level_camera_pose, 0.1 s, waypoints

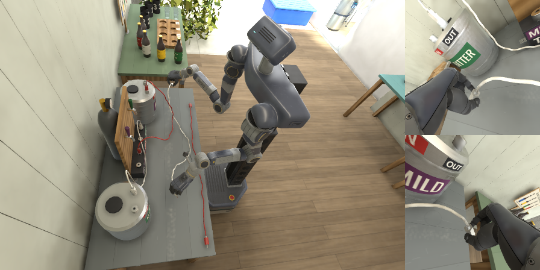R -100 1010 1183, -15 97 19, -94 -19 28, 6, tips 17 32 124, 17 61 126, 7 45 63, -10 42 56, -22 42 51. L -5 1071 394, -9 97 -24, 81 21 55, 6, tips 16 -33 124, 16 -63 125, 7 -45 63, -10 -42 56, -22 -41 51. Base. Camera 1913, 10 80 59, 99 -13 0
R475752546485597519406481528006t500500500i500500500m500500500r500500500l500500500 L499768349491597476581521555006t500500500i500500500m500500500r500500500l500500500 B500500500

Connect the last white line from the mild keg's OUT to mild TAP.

R470744542478598503411479541000t501517494i502483494r499501500 L490765355479597488571524566000t501484494i502517495r500499500
